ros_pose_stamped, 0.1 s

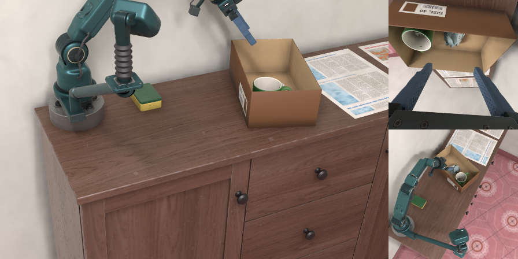R 476 -77 202, 57 -18 -80, 31 95 0, 80. Camera -336 -1375 912, 37 74 -56, 90 -43 4
pose: {position: {x: 0.4760, y: -0.0766, z: 0.2023}, orientation: {x: 0.148, y: 0.937, z: -0.049, w: 0.313}}
gripper: {position: 0.0800}

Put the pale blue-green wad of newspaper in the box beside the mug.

finished: true
